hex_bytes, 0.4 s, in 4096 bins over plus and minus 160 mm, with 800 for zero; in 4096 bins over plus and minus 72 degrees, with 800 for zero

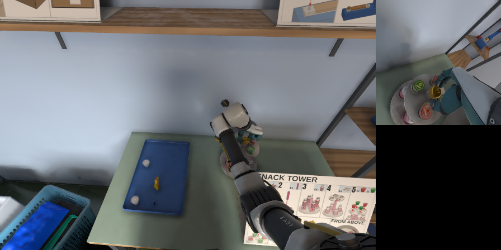R 263 607 543, 0 100 0, 92 0 39, 39, tips 13 20 124, 24 75 125, 6 73 125, -9 40 61, -22 40 55. Base. Head -20 43. Camera 802, 0 69 72, 100 0 0

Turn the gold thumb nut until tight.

8087FF8028057FF5349758008008007FA7EA8058008008007F781182B7FE80A81D800800800800800
